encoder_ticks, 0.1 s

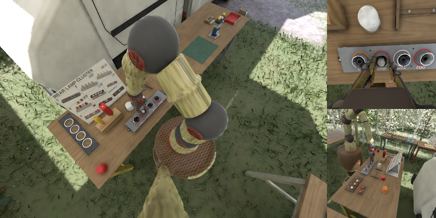R joints -12 -1 44 117 0 21 -1, 386 78 66, -1 0 -100, 23 -97 0, 34. Torso joints 268. Base. Camera 22 157 895, 31 -24 -92, -60 -80 0
1907,2037,2549,3374,2046,2282,2039,34,268,0,0,2048

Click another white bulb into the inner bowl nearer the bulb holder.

1910,2018,2535,3385,2046,2304,2036,34,268,0,0,2048
